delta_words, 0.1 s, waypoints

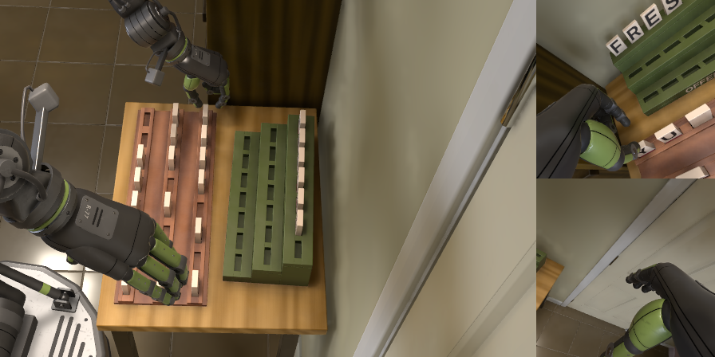R -116 745 370, 0 100 0, 99 0 -13, 96, tips 15 -12 123, 21 106 124, 4 106 125, -13 107 122, -28 104 102. L -51 1140 926, 1 100 0, -100 1 0, 13, tips 15 -27 124, 15 -67 126, 6 -43 74, -10 -40 66, -21 -39 60. Base. Camera 1235, 5 83 55, 100 -6 0

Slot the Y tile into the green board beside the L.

R right 0 L left 6 down 11 away 10 tipaway 0 close 1t500500500i500500500m500500500r500500500l500500500 B500501500
